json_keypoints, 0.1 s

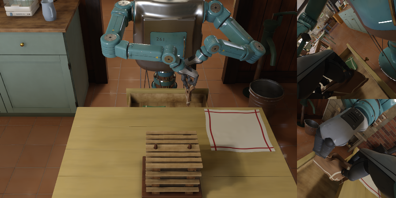R 443 90 883, -1 0 -100, 0 100 0, 0, tips 16 43 122, 16 58 124, 7 45 62. L 354 92 883, 2 0 -100, 1 100 1, 0, tips 15 -40 122, 16 -55 124, 6 -45 63. Base. Camera 1661 -116 1779, -78 0 -62, 0 100 0
{"right": {"points": [444.1, 90.1, 1002.6, 443.4, 80.3, 882.6, 443.5, 100.3, 882.6], "thumb": [16.4, 43.2, 122.1], "index": [16.0, 58.3, 123.9], "middle": [6.5, 44.9, 62.5]}, "left": {"points": [351.9, 91.2, 1002.7, 354.3, 101.8, 882.8, 354.2, 81.8, 882.7], "thumb": [15.4, -40.3, 122.4], "index": [16.5, -54.6, 123.6], "middle": [6.4, -45.3, 62.6]}, "base": [0.0, 0.0, 0.000]}

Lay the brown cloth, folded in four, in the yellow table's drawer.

{"right": {"points": [443.3, 113.2, 984.6, 442.9, 103.8, 864.6, 443.0, 123.8, 864.7], "thumb": [17.0, 54.0, 117.8], "index": [17.9, 45.5, 119.0], "middle": [6.5, 45.0, 62.5]}, "left": {"points": [352.3, 114.9, 984.7, 353.7, 125.1, 864.8, 353.5, 105.1, 864.7], "thumb": [16.9, -52.9, 117.5], "index": [18.1, -42.4, 118.5], "middle": [6.3, -44.6, 62.8]}}
